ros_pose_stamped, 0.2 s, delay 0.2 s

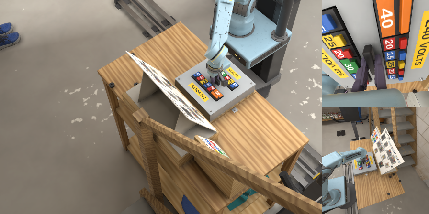R 482 277 90, 1 0 -100, 100 1 1, 13. Base. Camera 1253 1090 1613, -27 -47 -84, -81 59 -6
pose: {position: {x: 0.4820, y: 0.2772, z: 0.0901}, orientation: {x: 0.705, y: 0.709, z: 0.001, w: 0.004}}
gripper: {position: 0.0135}
base: {forward: 0.0000, left: 0.0000, turn_left: 0.000}

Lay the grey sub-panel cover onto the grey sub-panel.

pose: {position: {x: 0.4821, y: 0.2772, z: 0.0851}, orientation: {x: 0.705, y: 0.709, z: 0.001, w: 0.003}}
gripper: {position: 0.0000}
base: {forward: 0.0000, left: 0.0001, turn_left: 0.000}
